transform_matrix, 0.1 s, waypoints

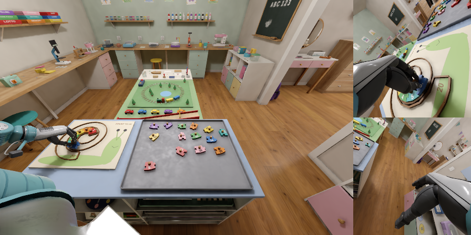R 311 -480 352, 0 0 -100, 100 0 0, 96, tips 15 -12 123, 21 106 124, 4 106 125. L 236 676 54, 16 0 -99, -98 13 -16, 4, tips 15 -36 124, 24 -55 126, 6 -55 125. Base. Head 29 41. Camera 176 42 529, 66 37 -65, 49 -87 0
right matrix: -0.001 1.000 0.001 0.311 1.000 0.001 0.001 -0.480 0.001 0.001 -1.000 0.352; gripper: 0.096; thumb: 0.015 -0.012 0.123; index: 0.021 0.106 0.124; middle: 0.004 0.106 0.125
left matrix: -0.127 -0.979 0.160 0.236 -0.992 0.130 0.003 0.676 -0.024 -0.158 -0.987 0.054; gripper: 0.004; thumb: 0.015 -0.036 0.124; index: 0.024 -0.055 0.126; middle: 0.006 -0.055 0.125
base: 0.000 0.000 0.000
head: 0.514 0.710

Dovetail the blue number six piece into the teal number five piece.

right matrix: 0.000 1.000 0.000 0.310 1.000 0.000 0.000 -0.480 0.000 0.000 -1.000 0.351
left matrix: -0.133 -0.979 0.156 0.236 -0.991 0.134 0.000 0.675 -0.021 -0.154 -0.988 0.052; gripper: 0.000; thumb: 0.016 -0.043 0.123; index: 0.023 -0.052 0.125; middle: 0.006 -0.052 0.124
base: 0.000 0.001 0.000
